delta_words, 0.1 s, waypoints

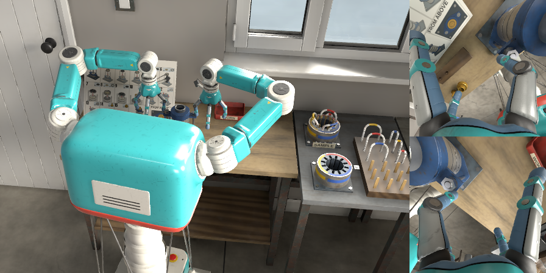R 36 1067 1399, -1 100 1, 99 1 -10, 96, tips 0 -52 124, 95 0 109, 0 57 123, -95 0 109. L -206 1065 1439, -1 100 -1, 99 0 -11, 94, tips 0 51 123, 96 0 109, 0 -56 123, -97 0 108. Camera 1247, 1 65 76, 100 -2 0

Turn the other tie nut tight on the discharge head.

R right 20 away 5 tipnear 1 open 4t500496499i502500498m500500500r499500499 L left 20 near 5 ccw 1 tipright 1 open 8t500508500i500500500m500500500
